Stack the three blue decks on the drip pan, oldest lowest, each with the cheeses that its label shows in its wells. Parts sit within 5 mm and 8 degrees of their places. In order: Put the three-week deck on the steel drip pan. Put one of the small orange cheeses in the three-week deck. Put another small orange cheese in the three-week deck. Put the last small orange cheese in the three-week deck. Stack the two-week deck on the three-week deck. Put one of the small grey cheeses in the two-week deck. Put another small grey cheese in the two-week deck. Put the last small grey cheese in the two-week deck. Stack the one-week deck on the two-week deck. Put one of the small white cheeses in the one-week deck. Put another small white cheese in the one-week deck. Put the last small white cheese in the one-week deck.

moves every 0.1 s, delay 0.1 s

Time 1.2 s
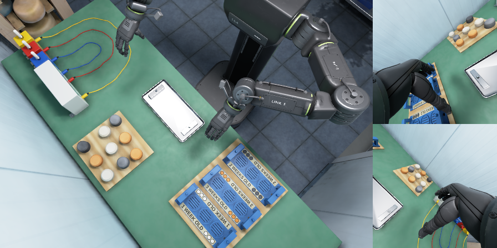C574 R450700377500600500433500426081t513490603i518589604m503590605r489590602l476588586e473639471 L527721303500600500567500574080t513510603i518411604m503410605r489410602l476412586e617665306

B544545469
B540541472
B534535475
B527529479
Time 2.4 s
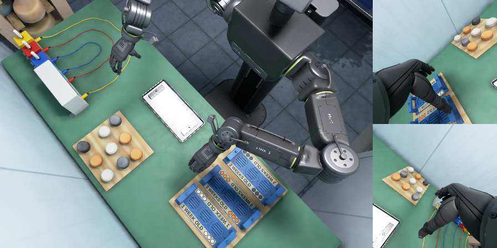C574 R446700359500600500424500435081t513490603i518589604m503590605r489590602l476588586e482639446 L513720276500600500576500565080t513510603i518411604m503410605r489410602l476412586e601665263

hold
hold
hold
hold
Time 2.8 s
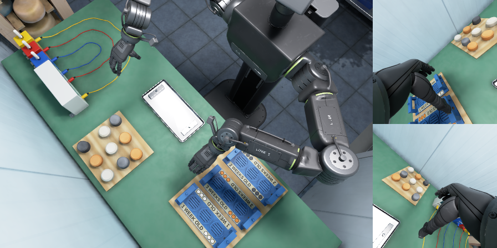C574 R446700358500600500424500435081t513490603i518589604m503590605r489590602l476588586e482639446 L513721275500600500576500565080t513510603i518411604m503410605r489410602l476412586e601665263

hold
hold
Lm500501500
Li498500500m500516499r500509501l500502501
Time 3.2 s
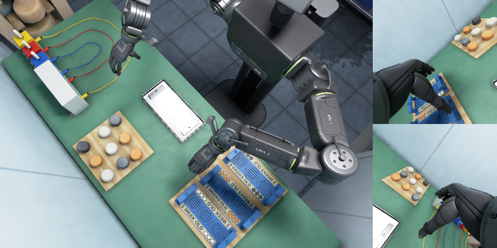C574 R446700358500600500424500435081t513490603i518589604m503590605r489590602l476588586e482639446 L513721275500600500576500565080t513510603i518411604m503410605r489410602l476412586e601665263

Li497500500m500537488r500536496l502520506
Li496500500m501548468r502554473l505545497
Li497500500m502537463r502545457l506552474
Li498500500m502517472r502522461l504534460
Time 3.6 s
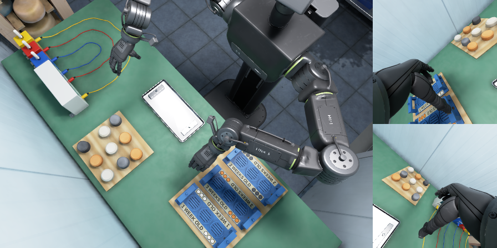C574 R446700358500600500424500435081t513490603i518589604m503590605r489590602l476588586e482639446 L513721275500600500576500565065t513510603i514411604m504454585r490456589l479445590e601665263

Lr501504479l502512467
Lm500501494l500501487
Lm500500496l501500498
Rm500499500 Lr500499497l500499498
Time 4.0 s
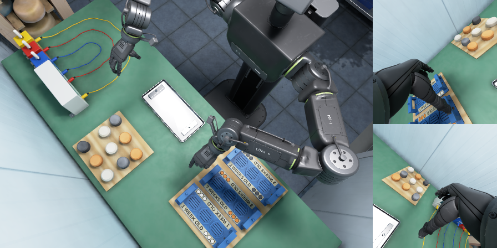C574 R446700358500600500424500435081t513490603i518589604m503590605r489590602l476588586e482639446 L513721275500600500576500565060t513511603i513411604m505464565r492467558l482468552e601665263

Ri498500500m500484499r500491501l500498501
Ri496500500m500463488r500464495l502480506 Lr500500498
Ri496500500m501452468r502446473l505455497 Lr500500499l500500499
Ri497500500m502463463r502455456l506448474
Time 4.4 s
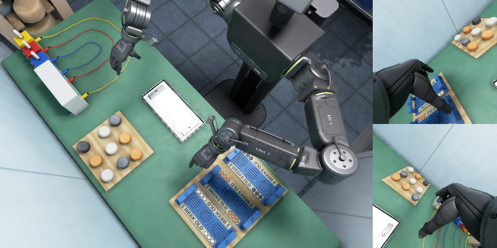C574 R446700358500600500424500435074t513490603i515589604m503563600r489567602l477577590e482639446 L513721275500600500576500565061t513511603i513411604m505463563r492466556l482467550e601665263

Rm502483472l504466460
Rr501496480l502488467
Rm500499494l500499487
Rm500500496r500501495l500501495 Li500501500
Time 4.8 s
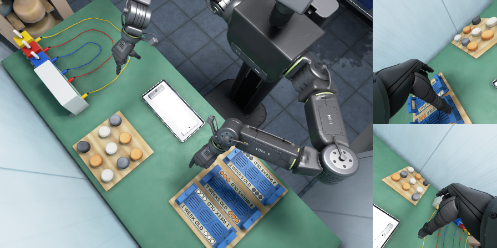C574 R446700358500600500424500435061t513489603i513589604m505537567r491533560l482532555e482639446 L513721275500600500576500565061t513511603i513411604m505463563r492466556l482467550e601665263

Rt500506501i500495501 L503500499499501500500t500494501i500506501
Rt500511501i500489501 L506500496499504500500t500489501i500511501
Rt500512501i500488501 L512502490497508500500t500488501i500515501
Rt500513500i500487500 L518504484496513501500t500487500i500514500
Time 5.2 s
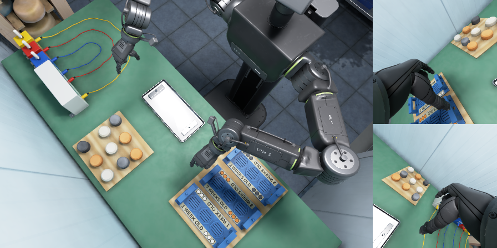C574 R446700358500600500424500435049t513497604i513581605m505537563r492534555l482533550e482639446 L514721274500600499577500563049t513503604i513420605m505463563r492466556l482467550e602665262

Ri500497500 L524506478494518501500t500489500i500506500
Rt500510500i500490500m500500499 L528506474494521501500t500494500i500505500
Rt500503500i500497500 L530506471493523500500
Rt500507500i500492500 L531507471493524500500t500493500i500509500m500500499r500500499l500500499
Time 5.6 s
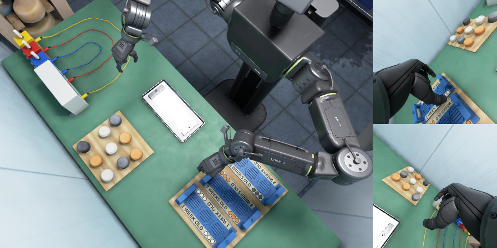C574 R446700358500600500424500435032t513509604i513570605m505537562r492534555l482533550e482639446 L521723267499600493588504547032t513492604i513430605m505463563r492466556l482467550e614669262

Rt501520497i501482497m500500498r500500498l500500498 L531507471492524500500t500499500i500501500m500500499r499500500l501500500
Rt500504500i500495500m500500501r501500500l501500500 L531507471492524501500t500495500i500506500r500500499
Rt500495500i500505500m500500501r500500501 L531507471492524501500t500502500i500496500m500500501r500500501l500500501
Ri499511501r500500501l500500501 L531507471492524501500t500501500m500500501
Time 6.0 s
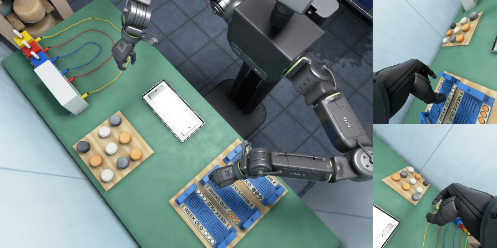C574 R446700358500600500424500435015t513520604i513559605m505537562r492534555l482533549e482639446 L531725256495599486598508520026t513488605i513436605m505463562r491466555l482467550e629675264

L531507470492523501500
L531507470492523500500
L531507471492524500500
L531506471492524500500
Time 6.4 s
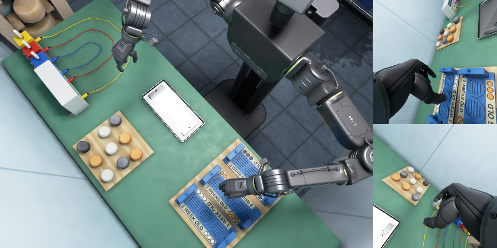C574 R446700358500600500424500435030t513510604i513568605m505537562r492534555l482533550e482639446 L540728246490597479599509493029t513489605i513431605m505463563r492466556l482467550e639679268

L531506471492524501500
L531507471492524501500
L530507471492525501500
L530507471492524500500
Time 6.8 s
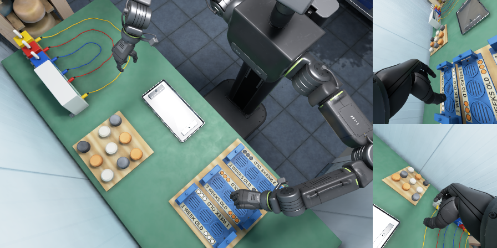C574 R446700358500600500424500435030t513510604i513568605m505537562r492534555l482533550e482639446 L550730236483595475594508466029t513490605i513431605m505463563r492466556l482467550e644682270

L530507471492524500500
L530506471492524500500
Re500499499 L530506471492524501500e489496494
L529506473492522500500
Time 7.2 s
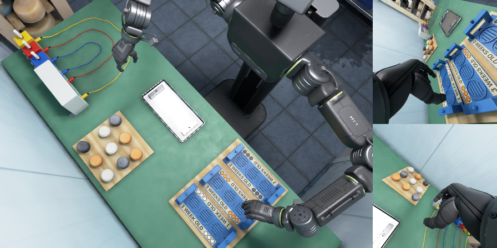C574 R446700358500600500424500435030t513510604i513568605m505537562r492534555l482533550e482639446 L560733225475593473581505441029t513490605i513431605m505463563r492466556l482467550e644683270

L524505477493519500500
L518504484495514500500
L510502491497509500500
L505500496
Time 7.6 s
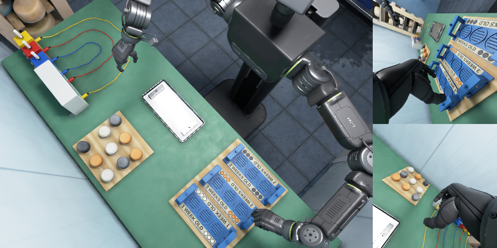C574 R446700358500600500424500435030t513510604i513568605m505537562r492534555l482533550e482639446 L567734218468591473567501426029t513490605i513431605m505463563r492466556l482467550e640682268

hold
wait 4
R501499502 L501499502
R501499503
hold
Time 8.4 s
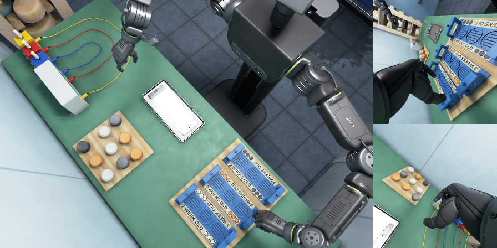C574 R446700358500600500424500435030t513510604i513568605m505537562r492534555l482533550e482639446 L567735217468591473565500424029t513490605i513431605m505463563r492466556l482467550e639682267

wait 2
L500499502
R499500502
R497500506499501500500
R492499512498503500500
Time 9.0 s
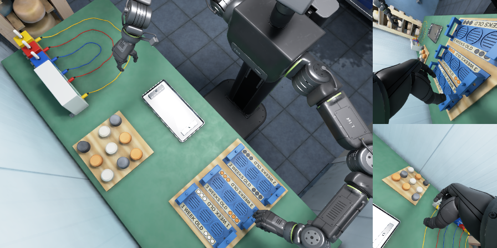C574 R446700358500600500424500435030t513510604i513568605m505537562r492534555l482533550e482639446 L568735217468591473565500424029t513490605i513431605m505463563r492466556l482467550e639682267

R485499521497504500500
R479501529496506499500
R475505537495507498500
R474511542494508496500
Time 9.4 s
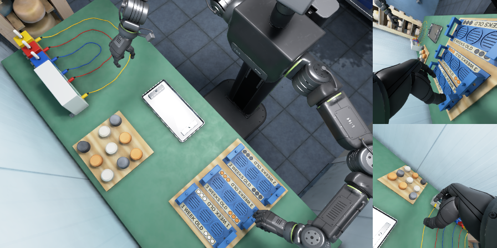C574 R443700364500600497422499438030t513510604i513568605m505537562r492534555l482533550e482643451 L568735217468591473565500424029t513490605i513431605m505463563r492466556l482467550e639682267

R474518545493508495500
R477527543492507494500
R482537537490505492500e501566533
R488548525489502490500e499575524
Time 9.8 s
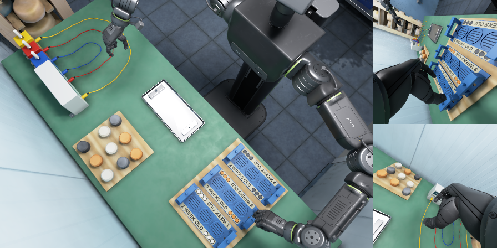C574 R434704377505599489416498445030t513510604i513568605m505537562r492534555l482533550e483658464 L568734217468591473565500424029t513490605i513431605m505463563r492466556l482467550e639682267

R494557509488499489500e497584512 Le499499499
R500563489488494489500e493590497
R507566467487490489500e490592480
R515564440486484491500e486591460
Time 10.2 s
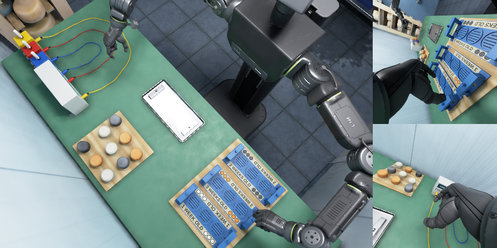C574 R431722382517596475416501446030t513510604i513568605m505537562r492534555l482533550e482684470 L568734217468591473565500424029t513490605i513431605m505463563r492466556l482467550e639682267

R526559414486479493500e483587438
R539549391487473497500e482576419
R554535374489468502500e482560404
R571519364490463507500e485542392
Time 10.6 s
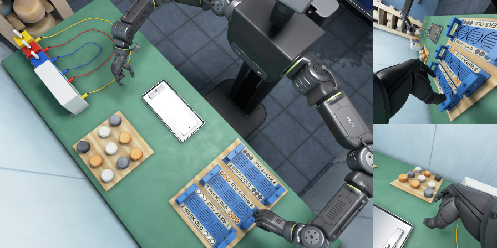C574 R436740363530589467427499432030t513510604i513568605m505537562r492534555l482533550e477713454 L567734218468591472565500424029t513490605i513431605m505463563r492466556l482467550e639682267

R586503362491460513500e489523385
R599490368492458518500e496505382
R607480379493458523500e503489384
R611475395494459528500e510475390
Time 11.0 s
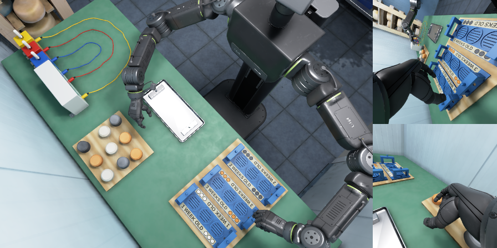C574 R462746313536589473467485407030t513510604i513568605m505537562r492534555l482533550e472724418 L568735217468591473565500424029t513490605i513431605m505463563r492466556l482467550e639682267

R611474412495460532500e517464398
R605477429495463535500e522456409
R596480445495466536500e527454421 L500498502
R582485458495470535500e530454433
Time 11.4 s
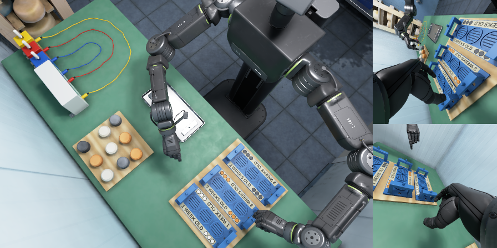C574 R497739280515597482519479404030t513510604i513568605m505537562r492534555l482533550e475714383 L568735217468591473565500424029t513490605i513431605m505463563r492466556l482467550e639682268

R568489470495474533500e531459445
R554492478496478530500e529463458
R541495485496482525500e525469468
R529496490497487519500e521476476
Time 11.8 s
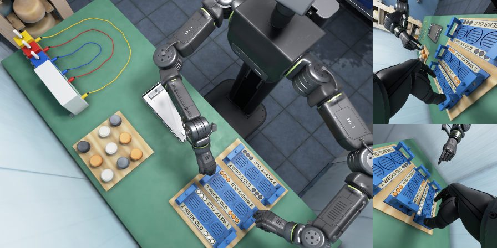C574 R520735266483596477555490417030t513510604i513568605m505537562r492534555l482533550e484700363 L568734217468591473565500424029t513490605i513431605m505463563r492466556l482467550e639682268

R518497495498492513500
R509498498499496507500
hold
hold
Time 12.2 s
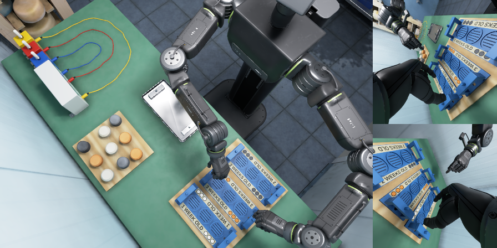C574 R528734263468591473565500424030t513510604i513568605m505537562r492534555l482533550e490694357 L568734217468591473565500424029t513490605i513431605m505463563r492466556l482467550e639682267

hold
R500500502 L500500502
R500506502e501507499 L500506502e498508499
R500514502e501515499 L500514502e498516499
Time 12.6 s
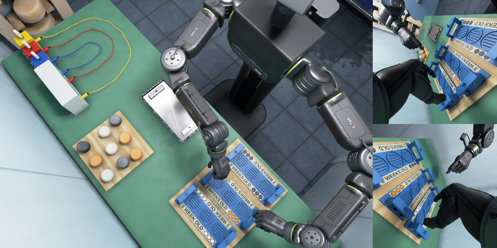C574 R528735263468591473566500425030t513510604i513568605m505537562r492534555l482533550e490694357 L568735217468591473565500424029t513490605i513431605m505463563r492466556l482467550e639682267

R500524502e501524499 L500524501e498524499
R500531501e502530499 L500531501e498528499
R500532501e502531499 L500532501e498529499
R501530501e502530499 L500529502e498528499
